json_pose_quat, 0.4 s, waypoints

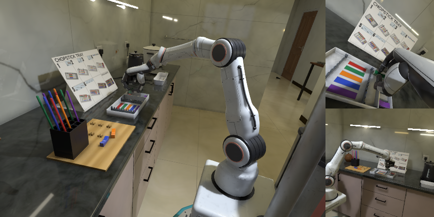R 708 -270 922, 18 4 -98, 98 10 18, 2, tips 25 49 155, 26 80 157, 9 64 89, -14 60 80, -31 60 72. Base. Camera 162 647 1309, 31 -85 -42, -92 -37 9
{"arm": {"position": [0.708, -0.270, 0.922], "rotation": [0.054, 0.667, 0.739, 0.075], "gripper": 0.002, "thumb": [0.025, 0.049, 0.155], "index": [0.026, 0.080, 0.157], "middle": [0.009, 0.064, 0.089], "ring": [-0.014, 0.060, 0.080], "little": [-0.031, 0.060, 0.072]}, "base": [0.000, 0.000, 0.000]}

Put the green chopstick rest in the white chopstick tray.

{"arm": {"position": [0.733, -0.327, 0.902], "rotation": [0.064, 0.677, 0.729, 0.078], "gripper": 0.000, "thumb": [0.026, 0.057, 0.151], "index": [0.027, 0.073, 0.153]}}
